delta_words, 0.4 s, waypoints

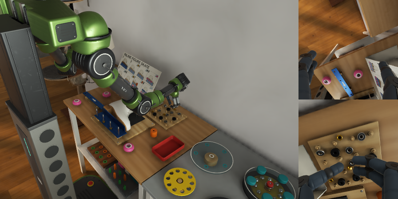R 171 888 1242, -1 100 -1, 51 0 -86, 15, tips 0 -17 130, 12 16 130, -12 16 130. L -411 736 1635, 0 100 0, 98 0 18, 126, tips 0 75 145, 12 -74 147, -12 -74 147. Base. Camera 960, 2 56 83, 100 -3 0

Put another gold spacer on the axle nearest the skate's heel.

R right 28 down 36 away 43 cw 11 tipright 1 close 1t500500500i500500500m500500500 L left 1 down 1 away 1 B500500500
